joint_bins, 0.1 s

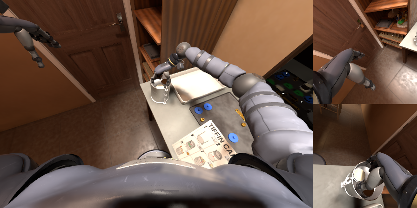R joints 70 23 -75 69 103 -68 -46, 562 -27 988, -16 2 -99, 7 100 1, 48, tips 15 3 124, 15 90 126, 6 43 73, -10 41 63, -22 39 57. L joints 63 78 -30 113 78 -91 28, 480 401 1242, 0 0 -100, -100 0 0, 96, tips 15 12 123, 21 -106 124, 4 -106 125, -13 -107 122, -28 -104 102. Torso joints 790. Base. Camera 118 0 1485, 51 0 -86, 0 -100 0

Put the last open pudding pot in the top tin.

130 137 131 139 129 125 135 128 128 128 128 128 128 128 128 128 128 128 128 128 128 128 128 128 128 128 128 128 128 128 255 128 128 128 128 128 128 128 128 128 128 128 128 128 128 128 128 128 128 128
